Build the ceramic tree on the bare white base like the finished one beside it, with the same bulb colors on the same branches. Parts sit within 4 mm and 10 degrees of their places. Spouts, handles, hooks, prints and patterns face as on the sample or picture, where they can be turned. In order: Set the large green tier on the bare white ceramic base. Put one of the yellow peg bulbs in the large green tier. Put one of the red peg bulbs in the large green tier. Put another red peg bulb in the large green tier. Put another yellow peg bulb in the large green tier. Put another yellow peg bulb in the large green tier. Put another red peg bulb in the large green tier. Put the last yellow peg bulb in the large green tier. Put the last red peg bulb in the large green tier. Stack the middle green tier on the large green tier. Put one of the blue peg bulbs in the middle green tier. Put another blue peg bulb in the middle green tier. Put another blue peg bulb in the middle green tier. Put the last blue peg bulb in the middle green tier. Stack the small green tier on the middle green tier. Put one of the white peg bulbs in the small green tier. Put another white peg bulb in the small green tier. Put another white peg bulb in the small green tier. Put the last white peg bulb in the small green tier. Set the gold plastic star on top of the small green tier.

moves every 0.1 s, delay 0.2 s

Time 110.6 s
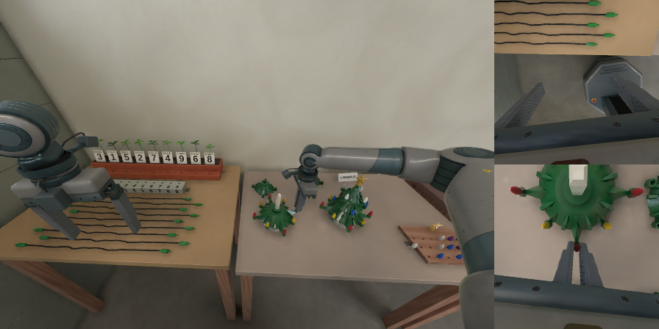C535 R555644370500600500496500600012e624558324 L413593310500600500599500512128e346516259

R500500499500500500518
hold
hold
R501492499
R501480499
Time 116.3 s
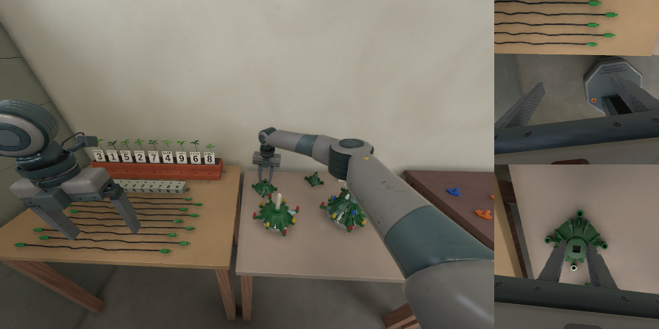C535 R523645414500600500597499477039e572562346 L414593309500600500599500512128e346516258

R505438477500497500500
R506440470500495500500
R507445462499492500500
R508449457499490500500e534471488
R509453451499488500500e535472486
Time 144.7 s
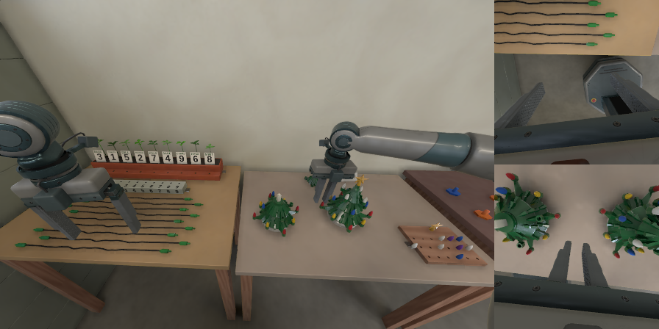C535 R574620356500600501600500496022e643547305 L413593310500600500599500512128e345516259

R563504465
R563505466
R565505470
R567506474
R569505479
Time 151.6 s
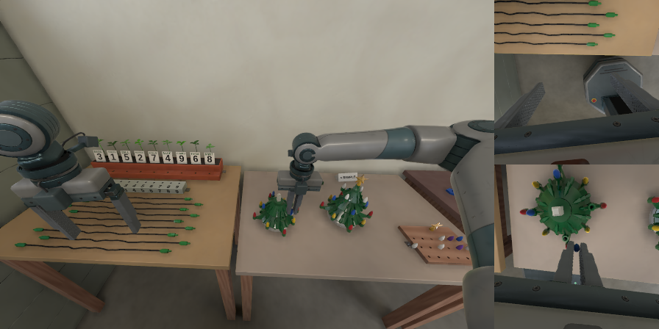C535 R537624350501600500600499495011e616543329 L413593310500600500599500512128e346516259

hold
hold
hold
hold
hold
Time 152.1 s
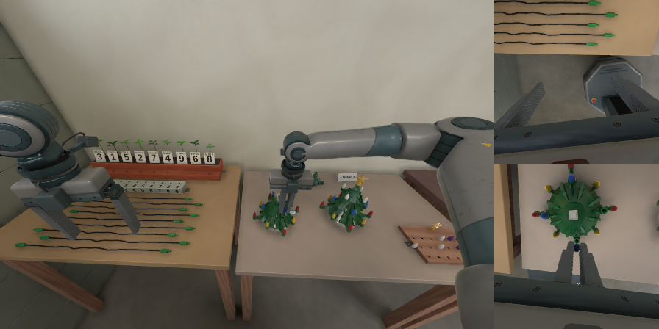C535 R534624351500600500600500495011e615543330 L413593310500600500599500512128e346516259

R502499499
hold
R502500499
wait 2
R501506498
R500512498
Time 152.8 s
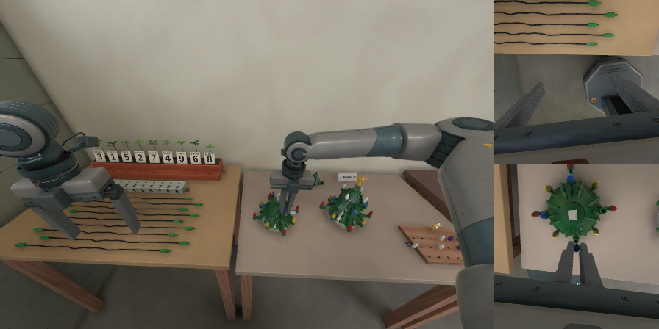C535 R534624351500600500600500495011e615543329 L413593310500600500599500512128e346516259

R500517498
R500518499
R501515499
R501511499
R501506499
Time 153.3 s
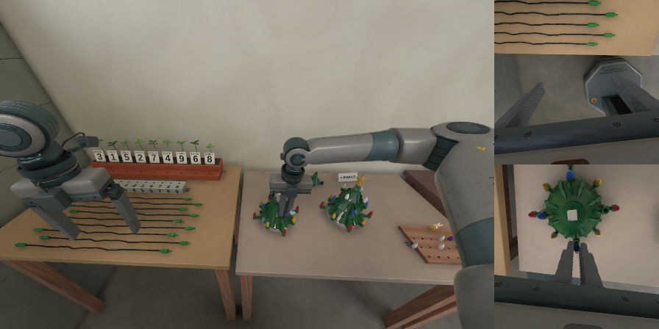C535 R534630350500600500600500495012e615547330 L413593310500600500599500512128e346516259

R500503499
hold
hold
R501500499
hold
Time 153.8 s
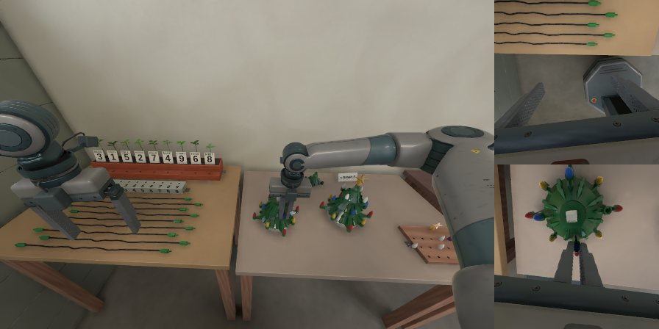C535 R534632351500600500600500495011e615548330 L413593310500600500599500512128e346516259

hold
R500499499500500500510
hold
R500499499
hold
R501492499
R501479499e501486498
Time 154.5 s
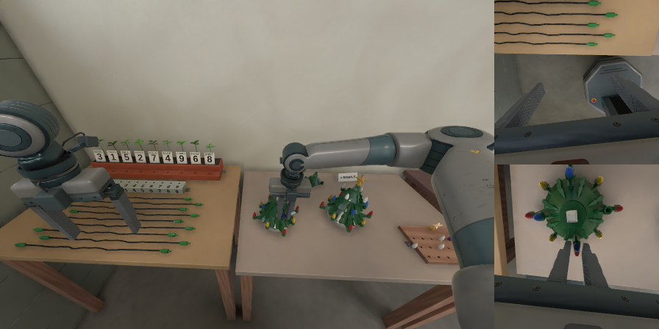C535 R534632350500600500600500495021e615548330 L413593310500600500599500512128e346516259

R508467498
R520460498
R537463497
R552470496
R562480495
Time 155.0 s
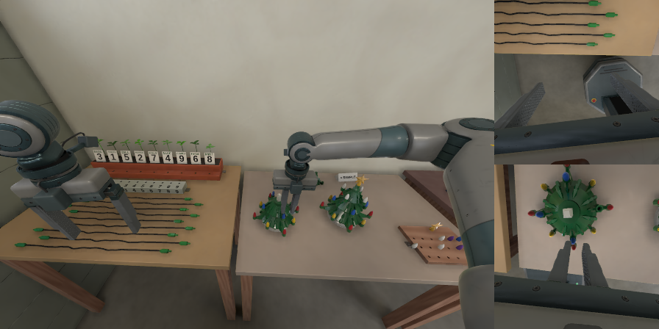C535 R540620350500600500600500496021e621541326 L414593310500600500599500512128e346516259

R567488494e549503455
R569494495e548506452
R569498495e544508451
R569500495
R569502495
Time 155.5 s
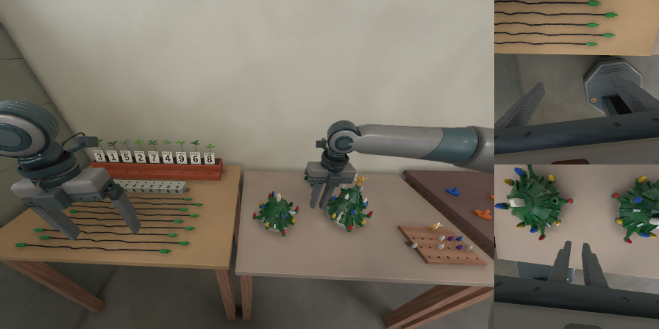C535 R567615348499600500600501496021e641543306 L413593310500600500599500512128e345516259

R569503495
R569504494
R569505494
R568506494
R568506495
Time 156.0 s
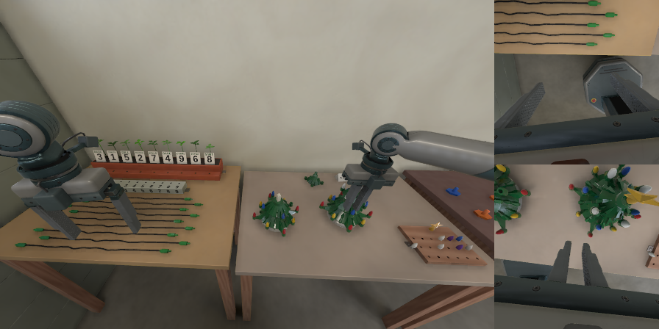C535 R596617346499600500600501495021e655550285 L413593310500600500599500512128e345516259

R568507495
R568507495
R568507494
R568507494
R568507494
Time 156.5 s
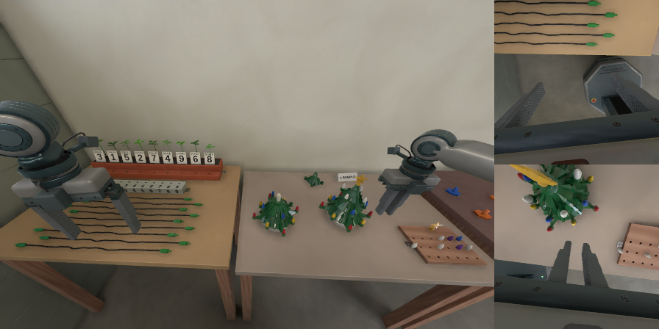C535 R625620345499600500600501496021e661555267 L413593310500600500599500512128e345516260

R568509494
R568509495
R567510495
R567511495
R566512495
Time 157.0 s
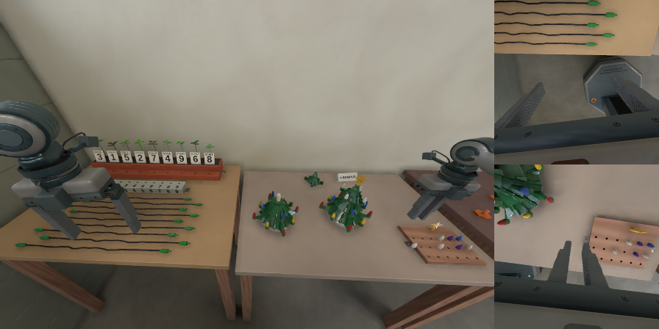C535 R654624343499600500600501496021e663557258 L413593310500600500599500512128e345516260

R566513495
R565516495
R565518495
R563522495
R561527496
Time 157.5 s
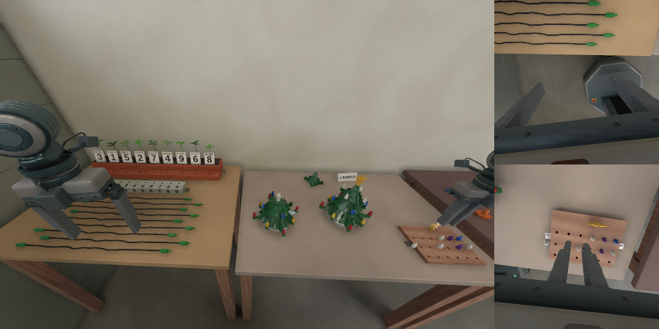C535 R683631341499600500600501495021e663558258 L413593310500600500599500512128e345516260

R553534496e494500527 Le501499501
R540541498
R527541499
R516536499
R505524499
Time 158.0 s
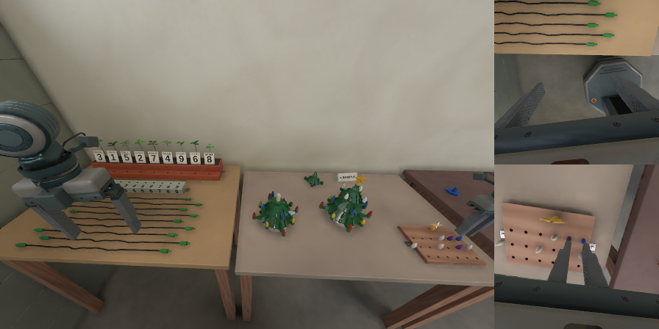C535 R703646339499600500600501495021e661559269 L413593310500600500599500512128e345516260

R500512500
hold
hold
hold
hold
hold
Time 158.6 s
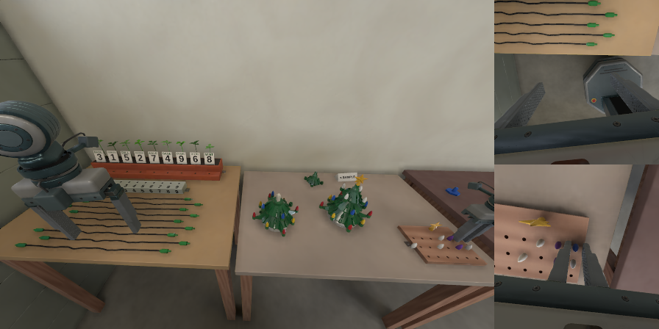C535 R705653339500600500600500495021e660560271 L413593310500600500599500512128e345516260

R498498499
R497497499
hold
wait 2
R499499499500499500489
hold
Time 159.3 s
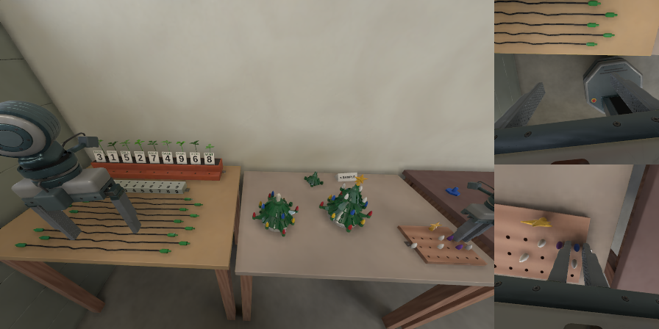C535 R704652339500600500600500495021e660560271 L413593310500600500599500512128e345516260

hold
hold
R499497499
R499486499
R497472500
R486458501500498500500
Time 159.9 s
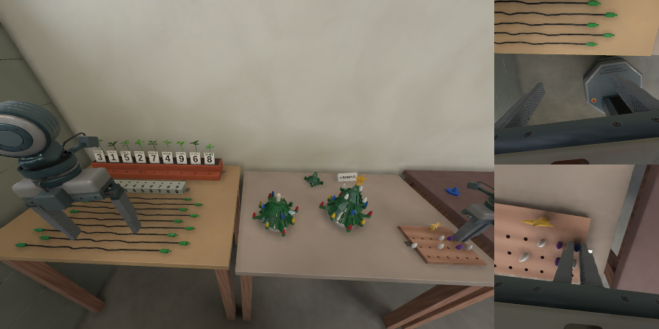C535 R704652339500600500600500496011e660560270 L413593310500600500599500512128e345516260

R471451501500496500500
R455453502500492500500
R445460503500489500500
R438469504500486500500
R434475504500484500500
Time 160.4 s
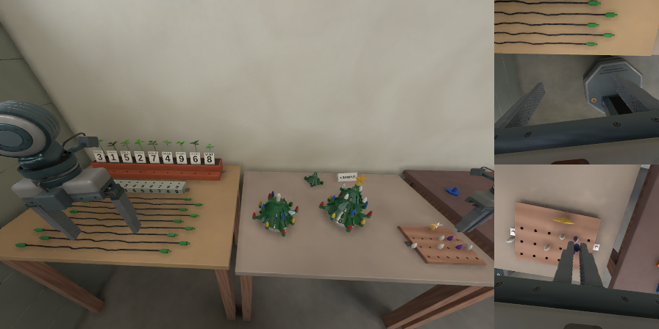C535 R692634340500600500600500504011e663558261 L413593310500600500599500512128e345516260

R431480504500482501500
R430483504500481501500
R429486504499479501500
R429488504499478501500
R428490505499477501500
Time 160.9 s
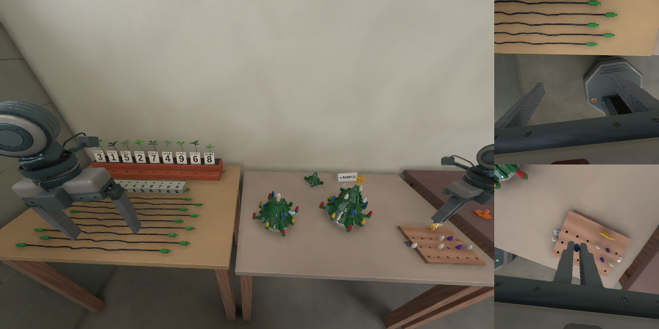C535 R664625343501600501596499529011e663558257 L413593310500600500599500512128e345516260

R428491505499476501500
R429492504499476501500
R430493504500476501500
R431494504500476501500e492490529 Le500501501
R431494504500475501500
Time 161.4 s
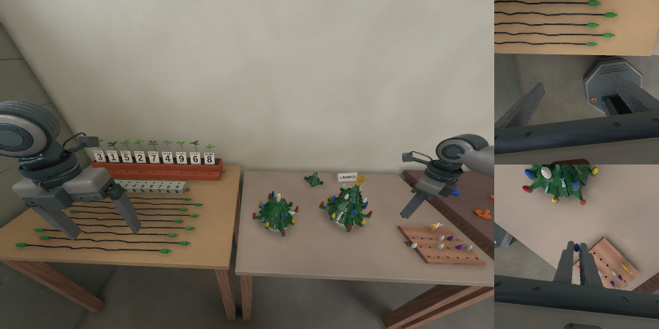C535 R635621345501600500580499560011e662556265 L413593310500600500599500512128e345516260

R432494504499475501500
R431495504499475501500
R431496504500476501500
R430497504500476501500e479486546
R430497506500476501500e475484549
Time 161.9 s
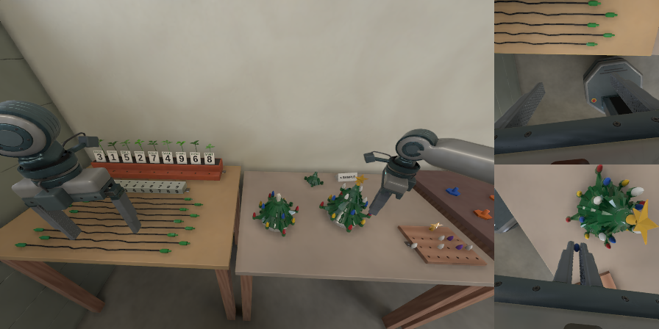C535 R606619347501600500553500585011e657551280 L413593310500600500599500512128e345516260

R430496509500477501500
R432497516500478501500
R434498522500479501500
R436499528500480501500
R437499531500482501500e452490554
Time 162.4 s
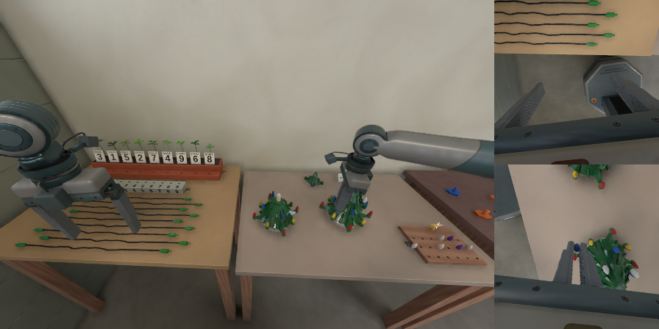C535 R577619353501600500522500598011e644545302 L413593310500600500599500512128e345516260

R438503531500484501500
R440505530501486501500
R451511524501489500500
R464514518501492500500
R480512510
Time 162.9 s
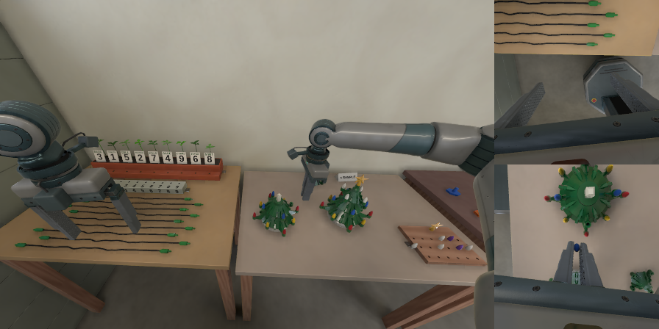C535 R551620366500600499499501600011e624543323 L413593310500600500599500512128e346516259

hold
hold
hold
hold
hold
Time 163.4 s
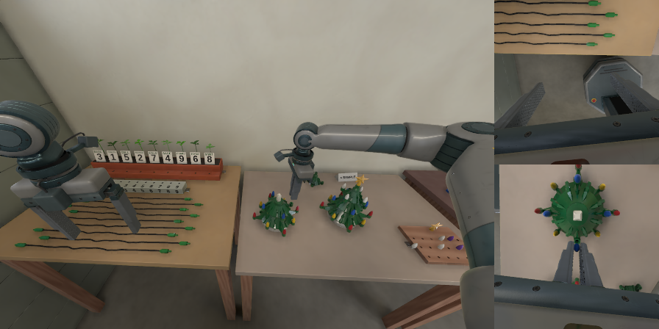C535 R546624368500600500495500600011e619545327 L413593310500600500599500512128e346516259

hold
hold
R502500499
hold
hold
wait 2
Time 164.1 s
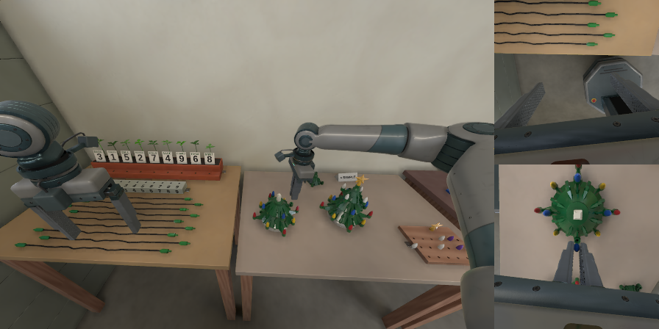C535 R547624369500600500495500600011e620545327 L413593310500600500599500512128e346516259

R500506499
R501512500
R501518500
R501518500
R500515499e498505502
R500510499
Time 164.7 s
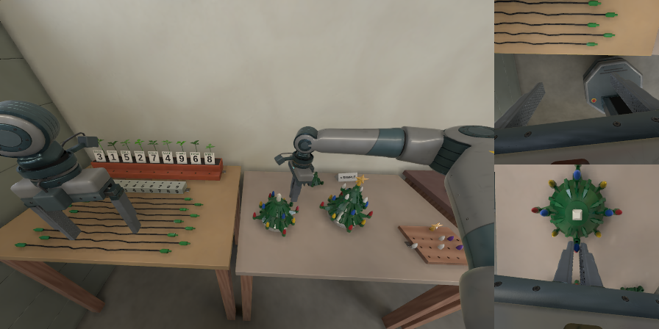C535 R547629369500600500495500600011e619547327 L413593310500600500599500512128e346516259

R500506499
R500503499
hold
hold
hold
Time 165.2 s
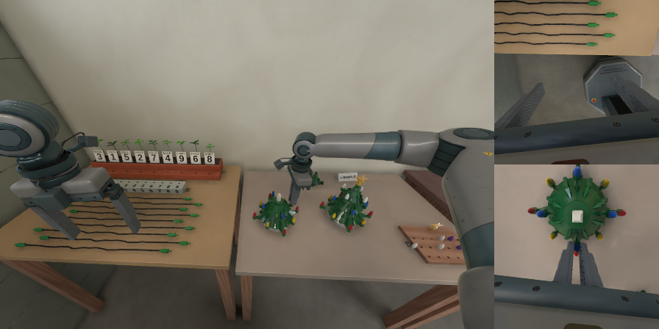C535 R547632369500600500495500600011e619548328 L413592310500600500599500512128e346516259

R501499499500500500540
R501499499500500500540
R501499499500500500538
hold
R500497499
R500486499
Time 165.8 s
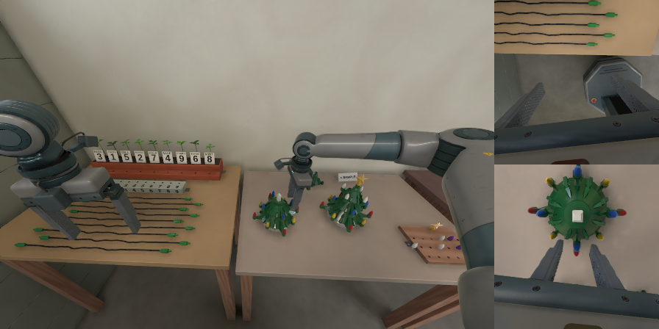C535 R547632369500600500495500600055e619548327 L413593310500600500599500512128e346516259

R501475501500501500500
R508472508500506500500
R515477516500512500500
R521488522500518500500
R522495524500522500500
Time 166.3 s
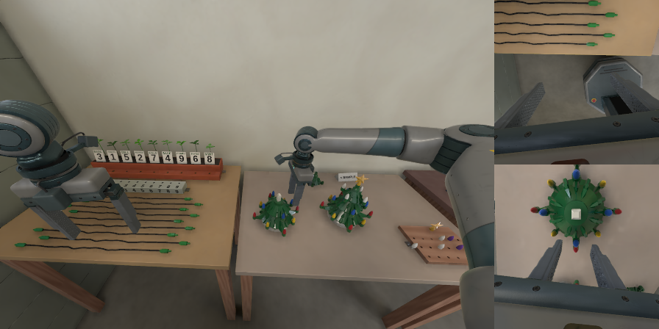C535 R548625370500600500499500600055e620545326 L413593310500600500599500512128e346516259

R521500522500524500500
R520502521500524500500e500500500
R518503520501524500500
R517503519501524500500
R517504518501524500500
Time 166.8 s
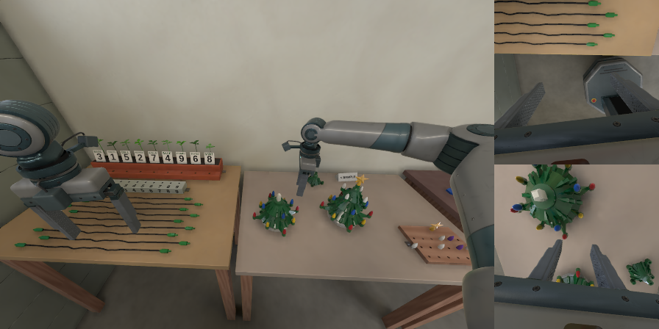C535 R557624380500600499531501595055e621545326 L413593310500600500599500512128e346516259

R516504518500524500500
R516504517500524500500
R516504517500525500500
R516505516501524499500
R516505517501524499500e495502504
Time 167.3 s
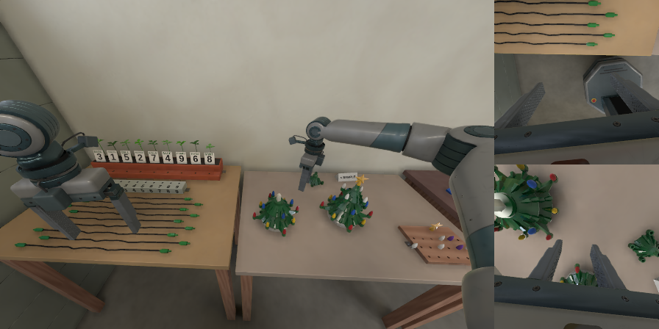C535 R564626388500600499562501578055e621547326 L413593310500600500599500512128e345516259

R515505517501524499500e494500504
R516504518500524500500
R516504518500524500500
R517504518500524500500
R518505519501524500500
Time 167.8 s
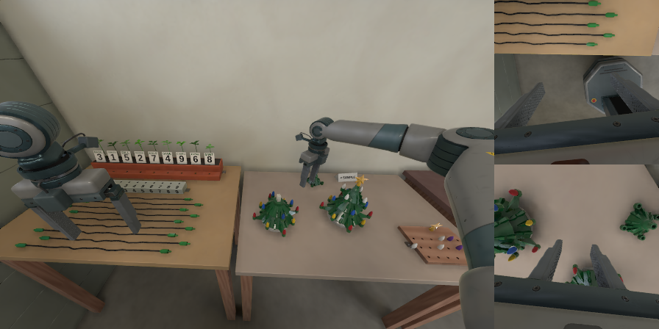C535 R570628396500600500586500551055e619548327 L413593310500600500599500512128e346516259

R519506520501524500500
R520506521501524500500
R521507523500523500500
R520506522500520500500
R518505519500516499500
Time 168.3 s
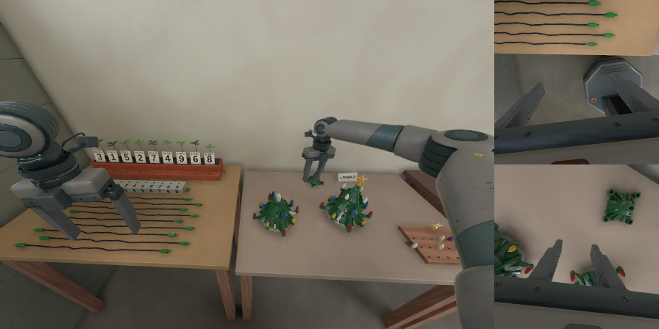C535 R578631405500600500598500518055e616551330 L413593310500600500599500512128e345516259

R511503511
R506500505
R502499501501501500500
hold
hold
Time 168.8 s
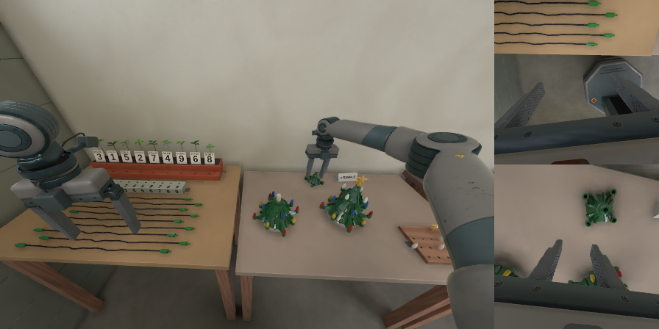C535 R584633411500600499600500500055e613552332 L413593309500600500599500512128e345516259

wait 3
R499498498
hold
hold
R500499499
hold
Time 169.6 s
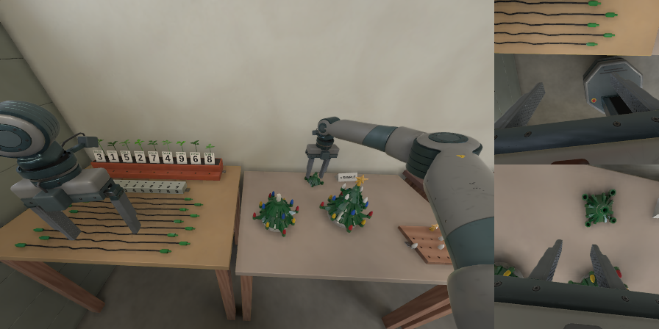C535 R584633411500600500600500500055e613552332 L413593309500600500599500512128e345516259

hold
B503497501
B511488502
B522476503
B530467504
B532465504
B527471503
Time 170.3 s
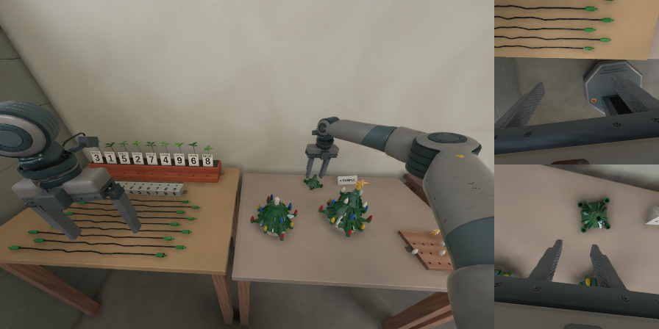C535 R584632412500600500600500500055e614553333 L414593310500600500599500512128e347516261

B516483501
hold
hold
hold
hold
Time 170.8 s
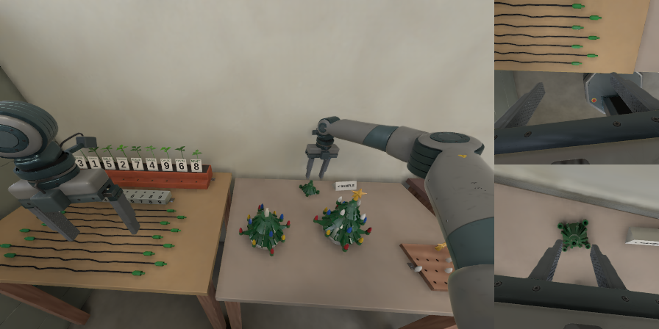C535 R583632410500600500600500500055e613552331 L413593309500600500599500512128e345516258

hold
hold
hold
hold
hold
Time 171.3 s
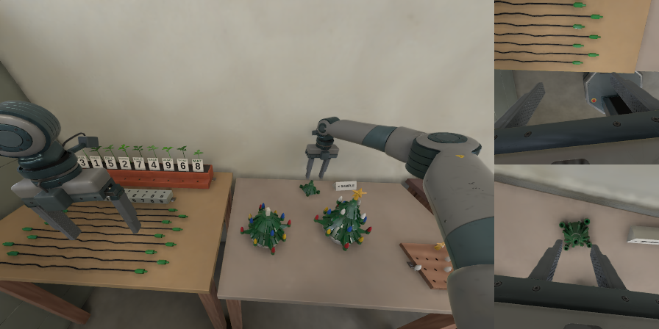C535 R583633411500600500600500500055e613552331 L413593309500600500599500512128e345516259

hold
hold
R500508500
R500517501
R500527501
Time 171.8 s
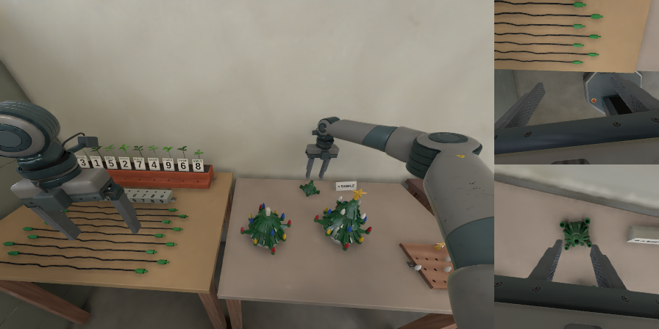C535 R583633411500600500600500500055e613553332 L413593309500600500599500512128e345516259

R500532501
R499529500
R500522499
R500511499
hold
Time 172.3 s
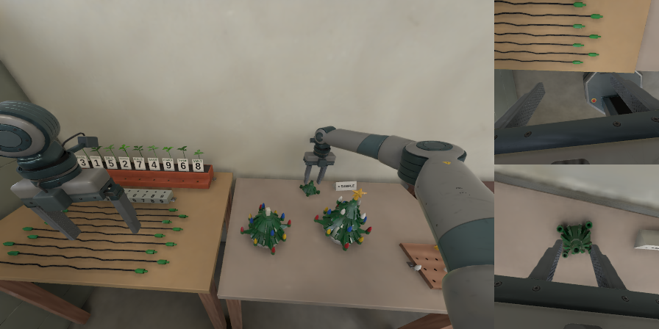C535 R583645412500600500600500500055e611559333 L413593309500600500599500512128e345516259

R500500499
hold
hold
R500499499500500500460
R500499499500500500460
R500499499500500500460
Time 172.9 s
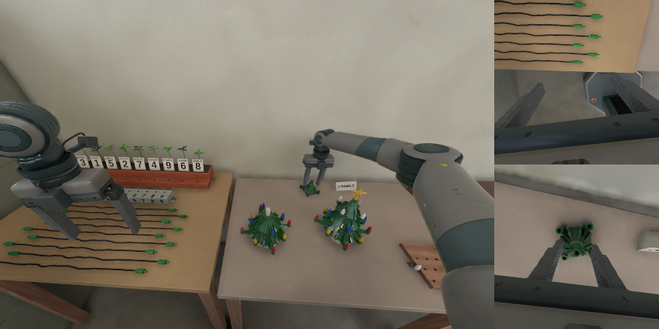C535 R583647412500600500600500500040e611560333 L413593309500600500599500512128e345516259

hold
R499492497
R496480494
R488467487e507480496 Le501499502
R477458477500501500500e511472492
R467455468
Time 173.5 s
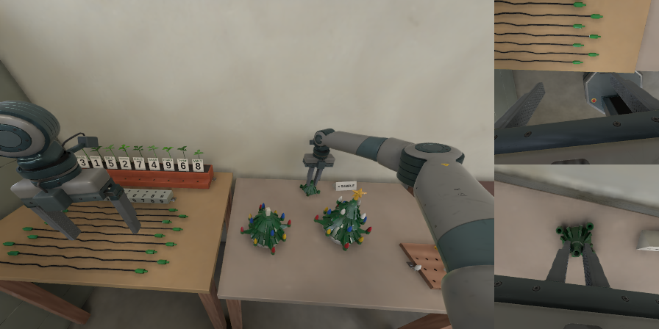C535 R583643411500600500600500500024e613557332 L413593309500600500599500512128e345516259

R462456462500502500500
R460459459
R459461458499502501500
R458463457499502501500
R457463457499503501500e497478499
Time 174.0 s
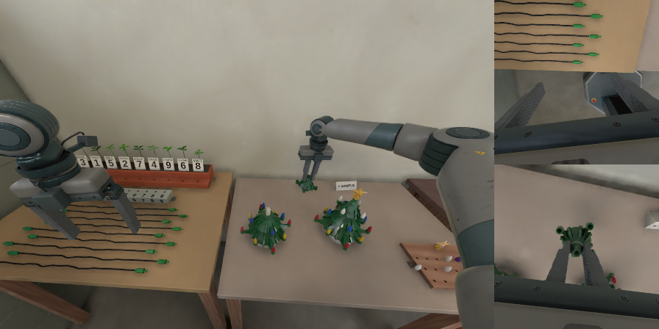C535 R569626397501600501600499498024e618546328 L413592309500600500599500512128e346516259

R456464457
R456466457499503500500
R455468455499503500500
R455470455
R454472454500503501500e483481506
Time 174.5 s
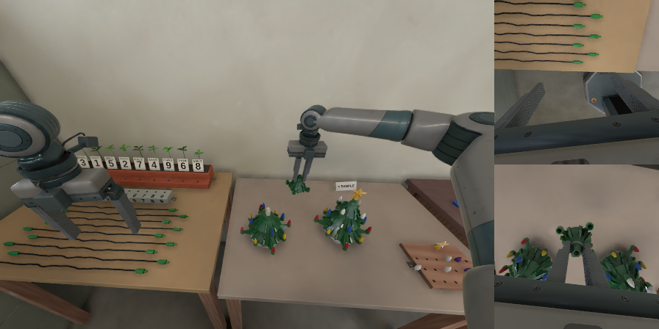C535 R550611380500600501600500494024e617537327 L413593310500600500599500512128e346516259

R453476453e480480507
R453483452499503501500e476482509
R453493452e472487512
R457501457499502500500
R464506464
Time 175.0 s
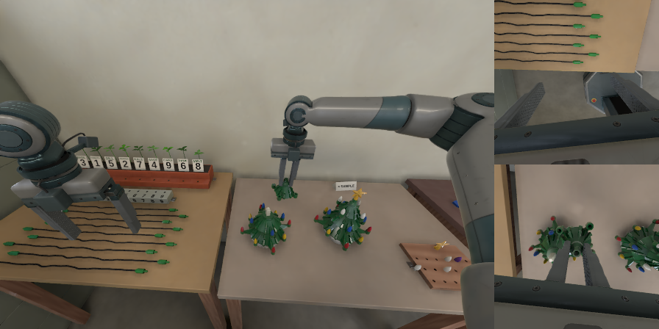C535 R531602360500600501600500490024e609529330 L413593310500600500599500512128e346516259

R476506475
R488504486
hold
hold
hold
